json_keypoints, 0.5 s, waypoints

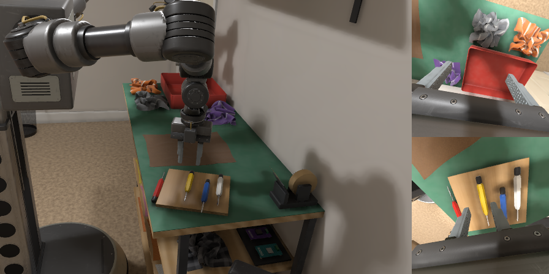R 447 -275 93, -1 0 -100, 94 -35 -1, 41. L 506 381 297, 0 0 -100, 0 100 0, 110. Base. Camera 212 -1134 608, 28 85 -44, 96 -27 8
{"right": {"points": [447.7, -275.7, 212.9, 418.3, -264.4, 93.2, 475.5, -286.0, 92.7]}, "left": {"points": [506.4, 380.5, 417.0, 506.3, 445.5, 297.0, 506.3, 315.5, 297.0]}, "base": [0.0, 0.0, 0.000]}

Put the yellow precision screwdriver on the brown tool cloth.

{"right": {"points": [450.2, -286.9, 143.9, 421.3, -275.5, 24.1, 478.5, -297.2, 23.8]}, "left": {"points": [506.2, 380.9, 416.8, 506.1, 445.9, 296.8, 506.2, 315.9, 296.8]}}
